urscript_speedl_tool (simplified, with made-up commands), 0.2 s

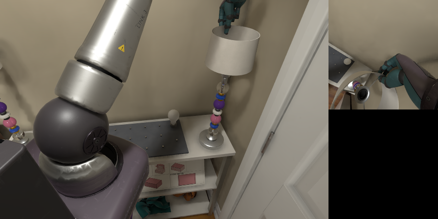R 228 235 752, 2 98 -21, -13 21 97, 0, tips 15 38 124, 24 52 125, 6 53 125, -10 43 55, -22 42 50. Base. Camera 765, 0 64 77, 100 0 0

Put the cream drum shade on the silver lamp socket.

speedl(in_tool([0.003, 0.009, 0.047, 0.00, 0.00, 0.00]), a=5)
rq_move(255)
set_thumb([0.000, 0.000, 0.000])
set_index([0.000, 0.000, 0.000])
set_middle([0.000, 0.000, 0.000])
set_ring([0.000, 0.000, 0.000])
set_little([0.000, 0.000, 0.000])
set_base([0.000, 0.000, 0.00])
